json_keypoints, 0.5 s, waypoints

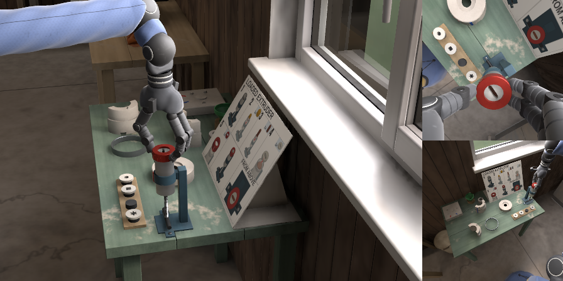R 312 -811 232, 0 1 -100, 20 -98 0, 49, tips 0 -36 176, 15 35 178, -15 36 178. Base. Camera -725 -1751 990, 70 54 -47, 60 -80 0
{"arm": {"points": [311.3, -812.2, 352.2, 304.8, -777.6, 232.4, 318.6, -845.4, 232.1], "thumb": [0.0, -36.0, 176.3], "index": [15.2, 35.3, 178.0], "middle": [-15.2, 36.0, 177.6]}, "base": [0.0, 0.0, 0.000]}

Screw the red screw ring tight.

{"arm": {"points": [310.0, -813.0, 352.2, 289.1, -779.7, 232.3, 331.2, -845.6, 232.2], "thumb": [0.0, -41.3, 176.6], "index": [15.2, 39.2, 178.1], "middle": [-15.2, 39.9, 177.8]}, "base": [-0.2, 0.2, 0.000]}
